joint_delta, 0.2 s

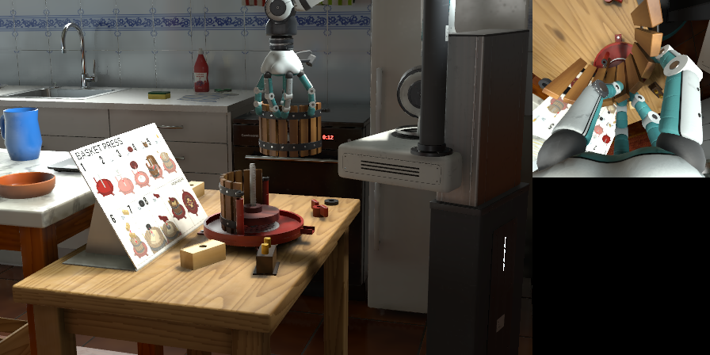R joints -27 -12 129 0 63 -86, 366 156 315, 0 0 -100, -39 92 0, 9, tips 0 -8 147, 67 -17 149, 7 13 151, -8 12 150, -65 -20 150. Torso joints 678. Base. Camera -782 1650 578, 61 -76 -23, -78 -62 -2

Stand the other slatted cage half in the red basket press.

R478498500499500397491t500518488i485499501m497492497r506489495l520499500
